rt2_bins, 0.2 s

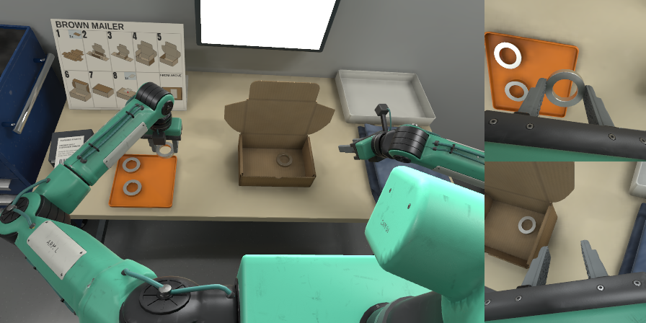R 591 -200 979, 54 28 -80, 46 -89 0, 45. L 600 350 922, 1 0 -100, -2 -100 0, 53. Base. Camera 36 192 1733, 54 -8 -84, -2 -100 8

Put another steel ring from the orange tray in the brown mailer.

0 128 128 128 128 128 128 152 126 96 143 128 128 128 156 128 128 128
